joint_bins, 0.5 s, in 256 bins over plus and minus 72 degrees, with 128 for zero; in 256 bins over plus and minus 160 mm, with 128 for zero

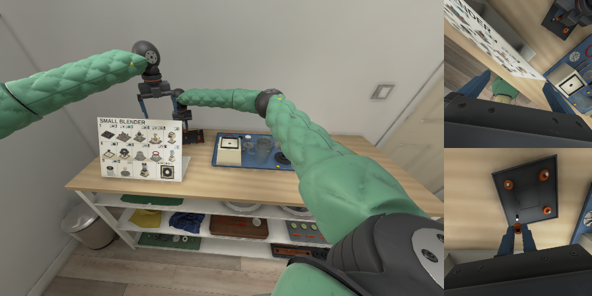R joints 91 27 -97 67 -87 84 -125, 991 -172 103, 0 0 -100, -28 -96 0, 17. L joints 95 20 -79 90 -86 103 -109, 799 -55 320, 0 0 -100, 0 -100 0, 110. Torso joints 703. Base. Camera 147 -37 595, 71 -34 -62, -42 -91 1

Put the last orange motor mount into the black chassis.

126 127 128 127 127 126 127 32 128 128 128 128 128 128 128 255 128 128 128 128
